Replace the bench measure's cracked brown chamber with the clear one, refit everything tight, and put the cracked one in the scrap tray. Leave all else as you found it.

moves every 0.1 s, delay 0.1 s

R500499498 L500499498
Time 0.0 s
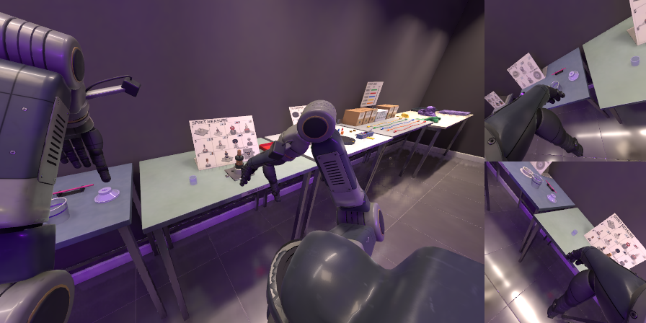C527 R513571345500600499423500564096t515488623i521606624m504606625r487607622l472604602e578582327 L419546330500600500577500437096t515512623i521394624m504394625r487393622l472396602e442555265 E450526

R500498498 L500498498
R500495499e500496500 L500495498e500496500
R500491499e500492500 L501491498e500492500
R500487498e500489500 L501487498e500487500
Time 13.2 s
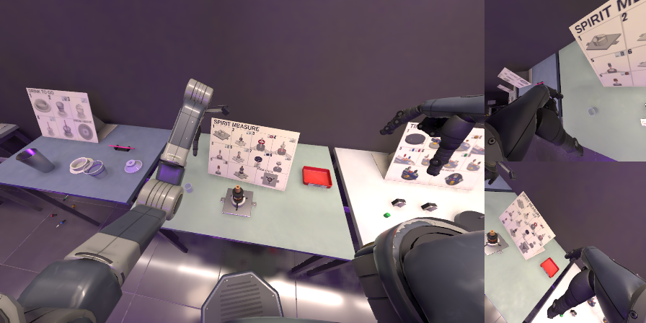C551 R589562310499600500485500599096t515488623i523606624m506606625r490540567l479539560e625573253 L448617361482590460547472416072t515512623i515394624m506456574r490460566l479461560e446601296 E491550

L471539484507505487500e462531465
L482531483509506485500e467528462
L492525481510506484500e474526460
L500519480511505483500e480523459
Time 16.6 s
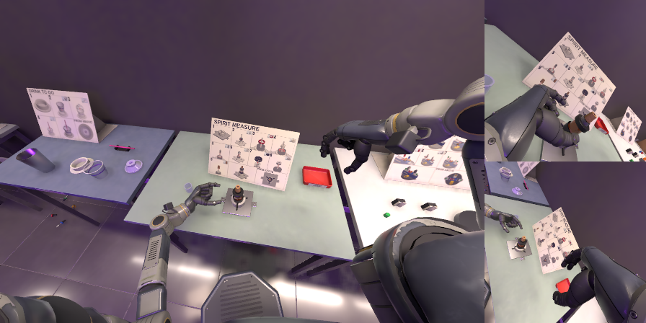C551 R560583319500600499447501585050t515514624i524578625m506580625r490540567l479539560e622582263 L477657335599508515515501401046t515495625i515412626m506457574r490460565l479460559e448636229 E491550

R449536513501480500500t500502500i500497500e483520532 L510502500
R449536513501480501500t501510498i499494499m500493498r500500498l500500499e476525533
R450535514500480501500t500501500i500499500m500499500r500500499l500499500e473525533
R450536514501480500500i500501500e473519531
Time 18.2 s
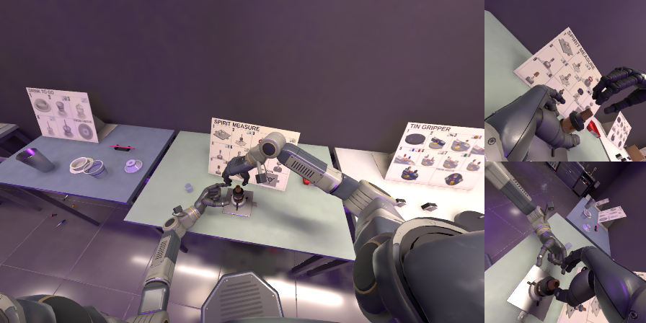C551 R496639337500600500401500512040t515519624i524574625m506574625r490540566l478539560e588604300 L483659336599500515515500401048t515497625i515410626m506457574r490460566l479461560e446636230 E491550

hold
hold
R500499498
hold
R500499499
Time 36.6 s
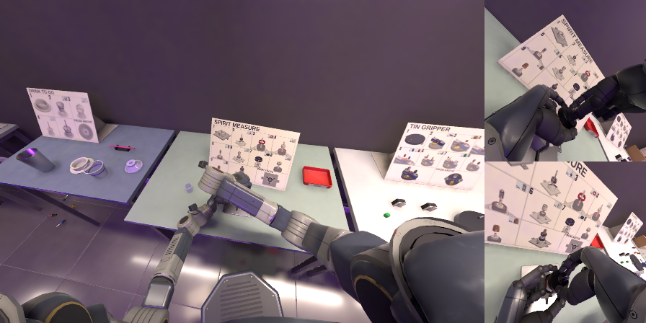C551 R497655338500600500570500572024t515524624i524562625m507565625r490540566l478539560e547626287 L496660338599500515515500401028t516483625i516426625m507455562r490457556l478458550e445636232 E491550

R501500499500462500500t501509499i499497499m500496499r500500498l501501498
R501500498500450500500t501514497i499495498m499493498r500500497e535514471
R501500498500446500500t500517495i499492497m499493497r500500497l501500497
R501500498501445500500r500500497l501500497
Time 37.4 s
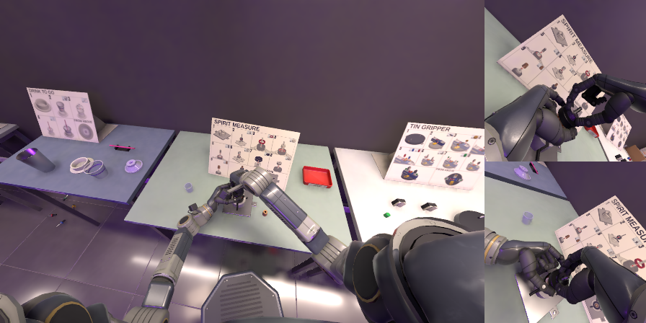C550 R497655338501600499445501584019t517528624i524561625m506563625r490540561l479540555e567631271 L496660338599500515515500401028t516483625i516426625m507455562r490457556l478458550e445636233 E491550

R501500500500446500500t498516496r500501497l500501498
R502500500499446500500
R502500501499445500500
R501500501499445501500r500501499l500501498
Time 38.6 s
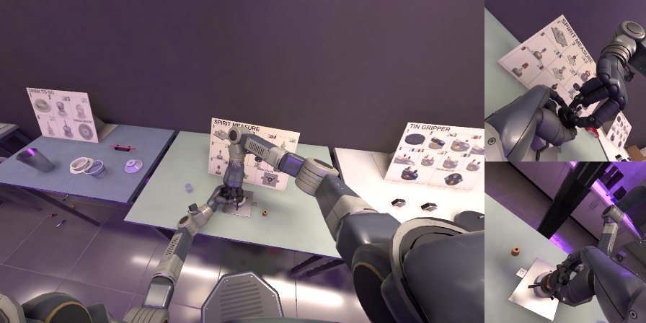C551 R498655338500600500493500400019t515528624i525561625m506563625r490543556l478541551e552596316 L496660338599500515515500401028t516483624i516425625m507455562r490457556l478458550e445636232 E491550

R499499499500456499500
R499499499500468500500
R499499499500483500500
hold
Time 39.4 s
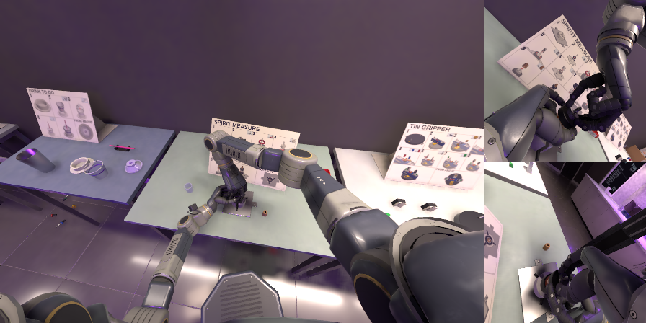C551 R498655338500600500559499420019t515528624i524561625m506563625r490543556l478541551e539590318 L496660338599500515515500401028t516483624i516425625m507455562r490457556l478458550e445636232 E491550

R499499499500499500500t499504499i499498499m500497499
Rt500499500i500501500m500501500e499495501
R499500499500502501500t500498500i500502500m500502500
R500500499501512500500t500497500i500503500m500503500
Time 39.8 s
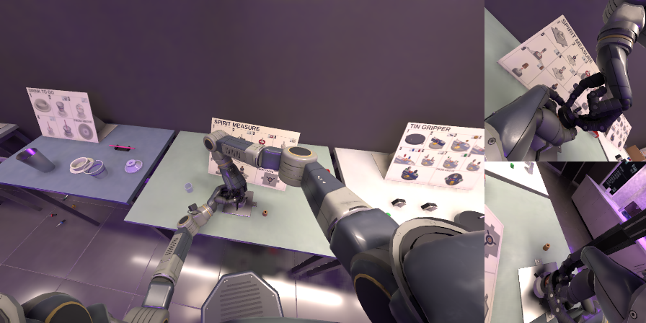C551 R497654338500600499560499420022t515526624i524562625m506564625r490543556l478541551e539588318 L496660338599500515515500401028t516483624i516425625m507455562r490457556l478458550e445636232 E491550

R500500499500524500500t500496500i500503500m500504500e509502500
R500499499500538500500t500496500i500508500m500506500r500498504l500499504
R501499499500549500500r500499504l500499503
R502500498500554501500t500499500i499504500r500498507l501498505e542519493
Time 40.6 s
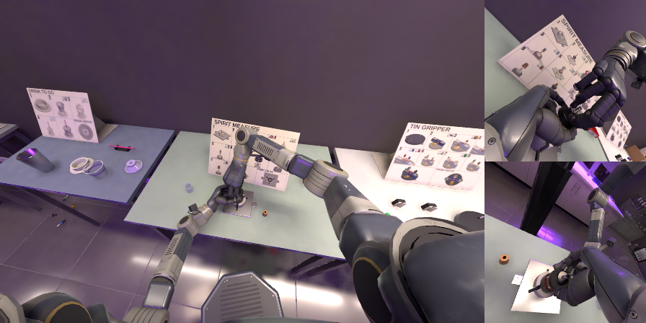C551 R497655338500600500448500414035t515522624i524572625m506572625r490541563l478540557e563600312 L496660338599500515515500401028t516483624i516425625m507455562r490457556l478458550e445636232 E491550

R500500499500555500500
R500500499500555500500l501500501
R500499498500554500500e519528458
R500499498500554500500
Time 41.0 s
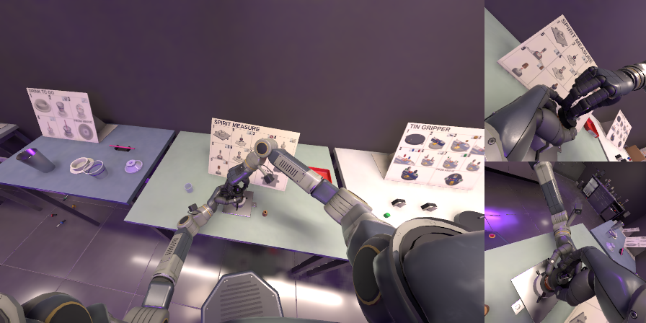C551 R497655338501600500402501481035t515522624i524572625m506572625r490541565l478540559e578614296 L496660338599500515515500401028t516483624i516425625m507455562r490457556l478458550e445636232 E491550

R499499499500554500500l500499500
R499499499500554500500
R499500499501555500500
R500500499500555500500
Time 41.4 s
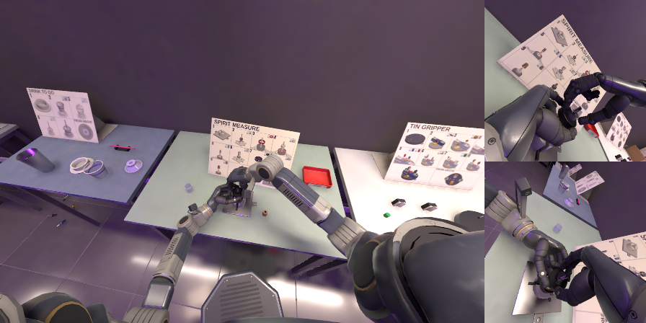C551 R497654338500600499419500559035t515522624i524572625m506572625r490541566l479539559e577625279 L496660338599500515515500401028t516483624i516425625m507455562r490457556l478458550e445636232 E491550

R500501498500555499500
R500502498500555498500e473500516
R500501499500555499500
R500500500500555499500
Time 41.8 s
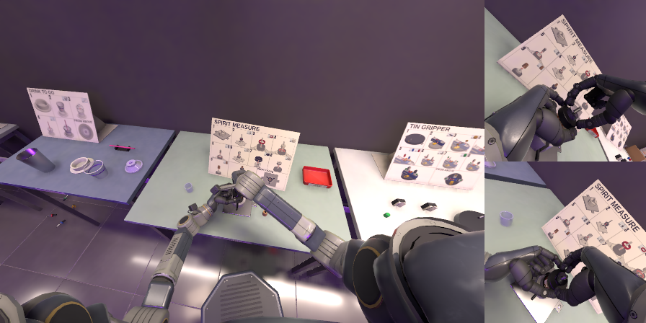C550 R497654339499600500490500600035t515522624i524572625m506572625r490541566l478539559e564630275 L496660338599500515515500401028t515483624i516425625m507455562r490457556l478458550e445636233 E491550

R499500499499553499500
R499500498499543499500e466486526
R499500497499531499500
R500499498499516499500
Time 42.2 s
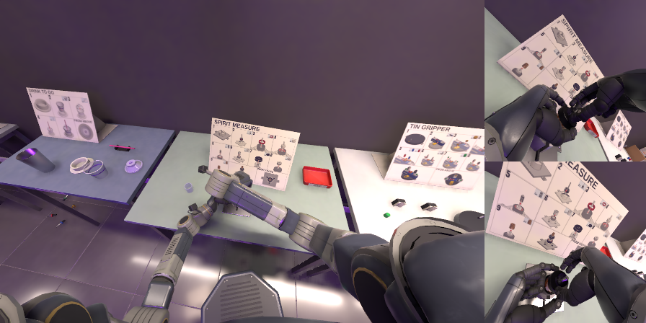C551 R497654339499600500562500579035t515522624i524572625m506572625r490541566l478539559e550626287 L496660338599500515515500401028t515483624i516425625m507455562r490457556l478458550e445636232 E491550

R501499498500505499500
hold
hold
R500500499
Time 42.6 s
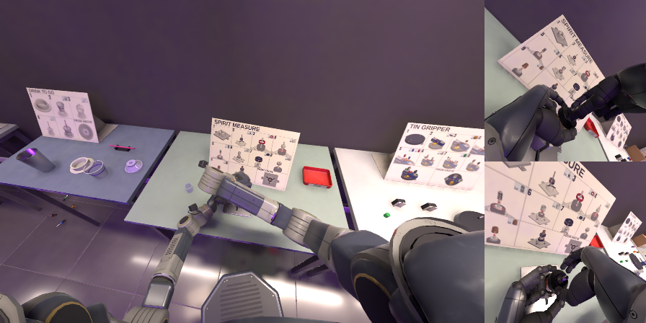C551 R498654338500600501573500569035t515522624i524572625m506572625r490541566l478539559e546625289 L496660338599500515515500401028t515483624i516425625m507455562r490457556l478458550e445636232 E491550

hold
hold
R500500499
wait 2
R501500500t500504500i500496500m500495500
Rt500505500i500495500
R501500499i500495500m500494500
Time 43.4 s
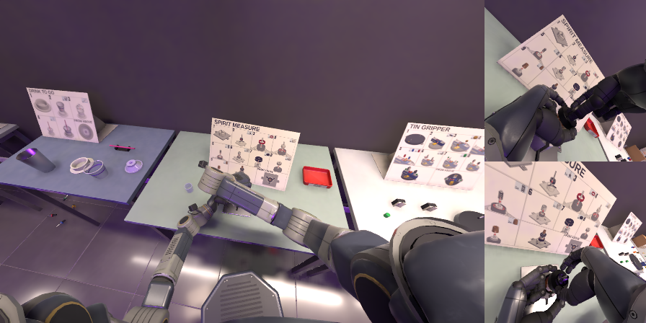C551 R498655339500600500573500569031t515524624i524569625m506570626r490541566l478539559e546625289 L496660338599500515515500401028t515483624i516425625m507455562r490457556l478458550e445636232 E491550

Rt500499500i500495500m500494500
Ri500495500m500495500
Ri500495500m500494500
Ri500495500m500499500
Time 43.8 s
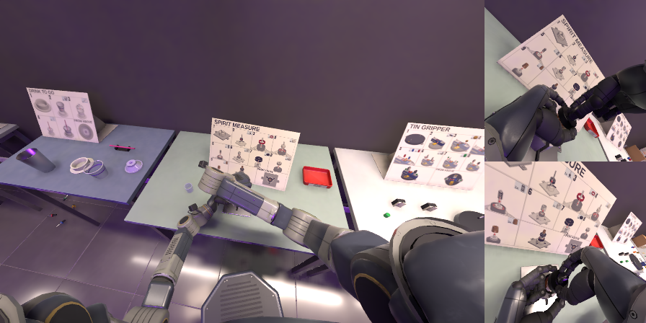C551 R498655339500600500573500569025t515524624i524563625m506563626r490541566l478539559e546625289 L496660338599500515515500401028t515483624i516425625m507455562r490457556l478458550e445636232 E491550

R500500499499498500500t500504500i500498500m500498499
R500500499499488500500t501511498i499496498m500495497r500500498l501501499
R500500498500476500500t501513497i499495498m500494497r500500497l501500497
R500500499501462501500l501500497e530510483
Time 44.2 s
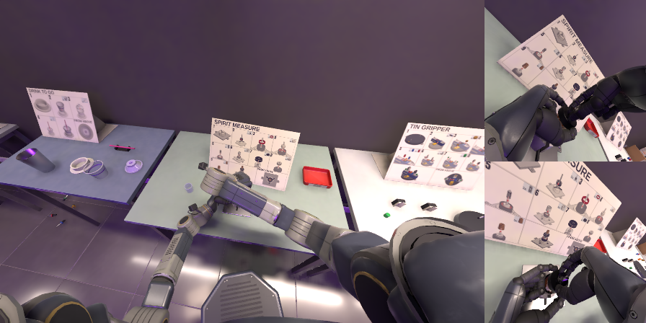C551 R498655338500600499563500578021t516526624i524562625m506562625r490541564l479539558e548625288 L496660338599500514514500401028t516483624i516426625m507455562r490457556l478458550e445636232 E491550

R500500499500451500500t499512497i499493498m500493498r500500497l501500497
R501499499500446500500t499513497i499492498m500492498r500500497
R500499499500445500500t499515496i499491497m499492497l500500498e531508469
R500500498501446500500t499516496m499491497r500501497l500500498
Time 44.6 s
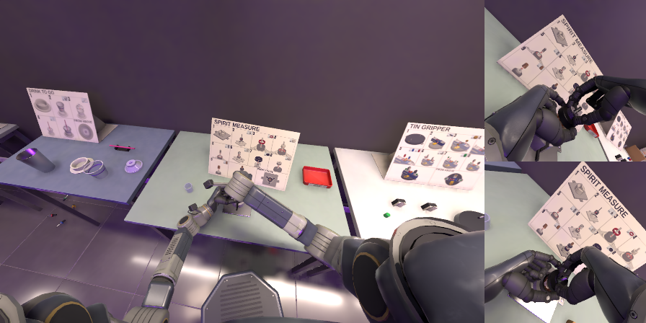C551 R497655339500600499494501600020t517526624i524562625m507561625r490540561l479539555e562630278 L496660338599500515515500401028t515483624i516426625m507455562r490457556l478458550e445636232 E491550

R500500498501446500500i498491497l500500498e529495496
R501500499500445500500r500501497l500501498
R502500499499445500500
R502500499499445500500
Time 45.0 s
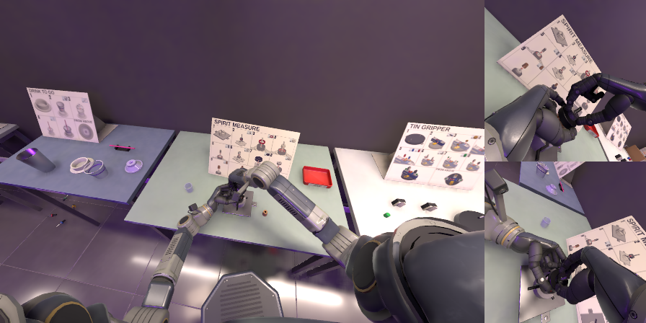C550 R497654338501600500422501563020t517527624i524561625m506561626r490541558l479540552e574628276 L496660338599500514514500401028t515483624i516426625m507455562r490457556l478458550e445636233 E491550

R502500499499445500500t498516496m500491496r500501499l500501499
R501500499499445500500
R501500500499445500500
R501500500499445500500
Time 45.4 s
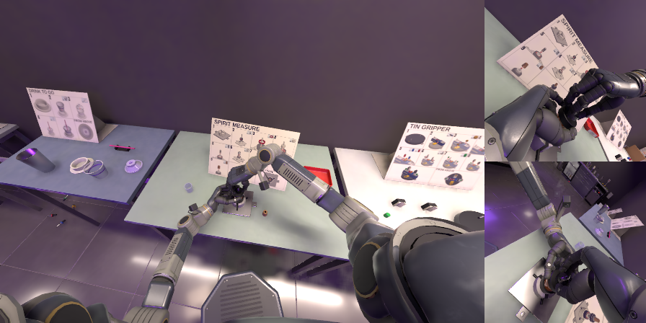C551 R497655338501600501401501485019t516527624i524562625m506561626r490542557l478541551e580615293 L496660338599500514514500401028t515483624i516425625m507455562r490457556l478458550e445636232 E491550

R501500500499445500500
R501499501500445500500
R501499501500445499500e455468532
R501499501500445499500
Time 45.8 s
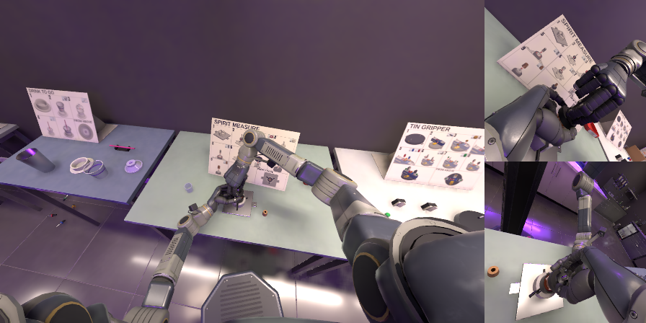C551 R497654338499600501445500417019t516527624i524562625m506561626r490542557l478541551e567603310 L496660338599500515515500401028t515483624i516425625m507455562r490457556l478458550e445636232 E491550

R500499500500445499500t497515495r500501499l500501500
R500499500500445499500e453476512
R500499500500447499500
R500499500501457499500
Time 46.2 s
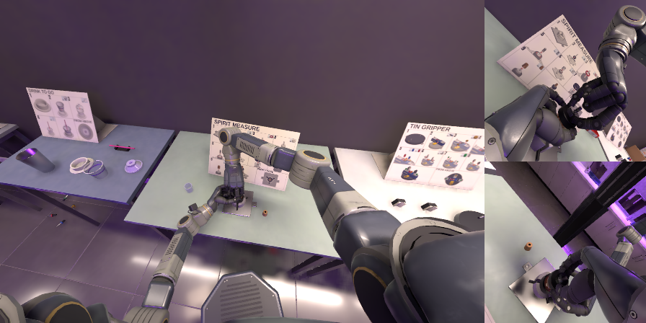C551 R498654338499600500524500403020t515527624i524561625m506561626r490543556l478542551e548592318 L496660338599500515515500401028t515483624i516425625m507455562r490457556l478458550e445636232 E491550

R499499500501469499500
R499499500500483499500
R499499500500494499500
hold
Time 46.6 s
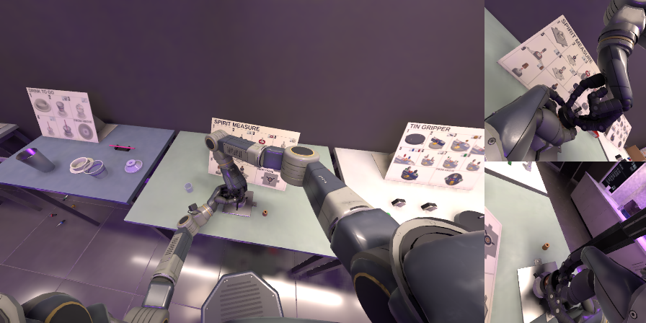C551 R498654338499600499559500419020t514527624i524561625m506561626r490543556l478542551e541588319 L496660338599500515515500401028t515483624i516425625m507455562r490457556l478458550e445636232 E491550

R499499500501500499500
Rt500512497i499494498m500493497
Rt500504499i500498499m500497499
Rt500499500i500501500m500501500
Rt500498500i500502500m500502500
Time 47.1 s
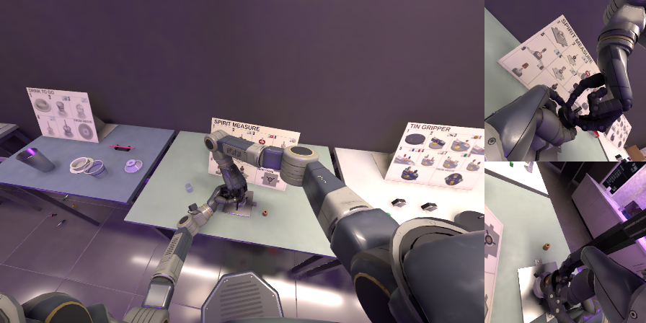C551 R498654338500600500560500420021t514526624i524562625m506562626r490543556l478542551e540588319 L496660338599500515515500401028t515483624i516425625m507455562r490457556l478458550e445636232 E491550

R499499499501502500500t500497500i500503500m500503500
R499499499500512500500t500496500i500504500m500503500
R500499499500524500500t500496500i500509500m500509499r500498503l501498502e507502500
R501499499500538500500t500499500m500509499r500497504l500499503
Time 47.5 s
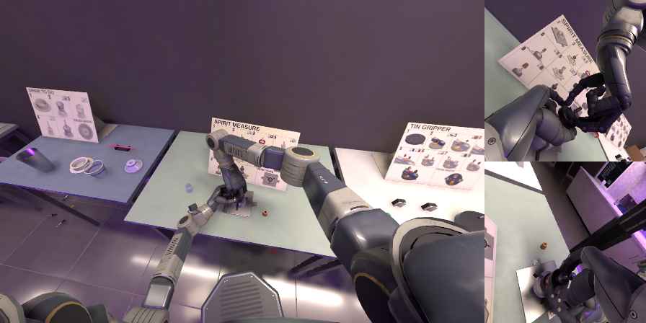C551 R498654338500600500544500410031t514522624i524568625m506568625r490543557l478541552e542589318 L496660338599500515515500401028t515483624i516425625m507455562r490457556l478458550e445636232 E491550

R501499499500549500500i500504500m500505500r500498507l501498505
R501499499500554500500m501500500e539519493
R500499499500554500500m500498500r500499503l500500502
R500499498500554501500t501500501m500499500r500500502l500500502e547524481
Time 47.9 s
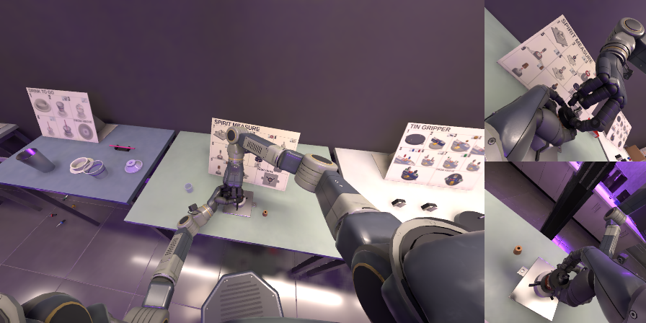C551 R497655338501600500477501403035t514522624i524572625m506573625r490540563l479539556e553594316 L496660338599500515515500401028t515483624i516425625m507455562r490457556l478458550e445636232 E491550

R501499498500555501500r500500502
R501499499500555500500l500500502
R500499499500554500500r500500502
R500500498500554500500l500500501e528527461
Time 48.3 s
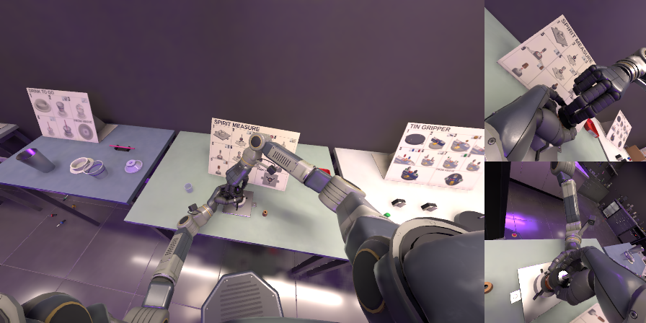C551 R497655338501600500413501452035t515522625i524572625m506572625r490540565l478540558e573607305 L496660338599500515515500401028t515483624i516425625m507455562r490457556l478458550e445636232 E491550

R500500498500554500500l501499501
R499499499500554501500
R499499499500555501500
R499499499500555500500
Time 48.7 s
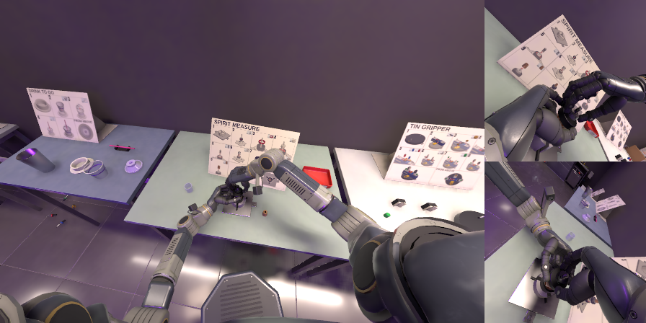C551 R497654338500600500405500532035t515522625i524572625m506572625r490540566l479539560e581619288 L496660338599500515515500401028t515483624i516425625m507455562r490457556l478458550e445636232 E491550

R499500499500554500500 Lt501482497
R499500499500554499500
R500501499500555499500e469510497
R500502499500555499500
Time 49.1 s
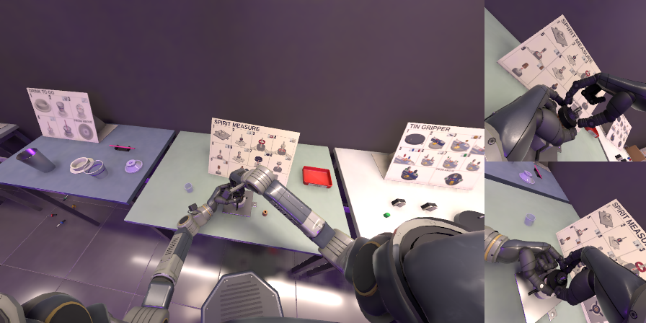C550 R497654339499600499460500591035t515522625i524572625m506572625r490540566l479539560e571629274 L496660338599500515515500401028t515483624i516425625m507455562r490457556l478458550e445636233 E491550

R501501499499555499500
R501501499499555499500e464489534
R500500499500553498500
R499500498500543498500
